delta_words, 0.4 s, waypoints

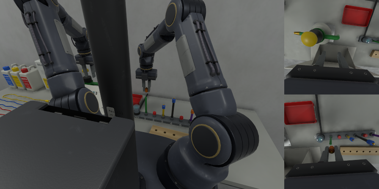R 15 403 717, 0 100 0, 96 0 -27, 18. L -319 332 781, 0 100 0, 96 0 -26, 39. Base. Camera 613, -1 52 85, 100 3 0

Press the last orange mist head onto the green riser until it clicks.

R left 6 down 16 tipaway 0 close 18 L right 0 B500500500
